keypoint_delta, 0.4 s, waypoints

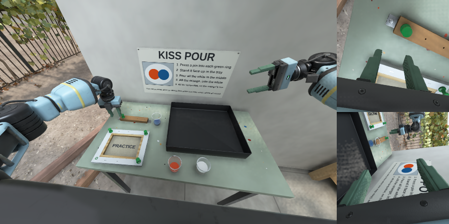R 347 234 421, -94 34 7, -34 -94 2, 80. L -323 492 487, 1 100 -2, 100 -1 8, 38. Base. Head 6 44. Camera 580, 0 70 72, 100 0 0

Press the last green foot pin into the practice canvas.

R499500500501500500501500499 L515508539498500503498499502 B500500500 E501500
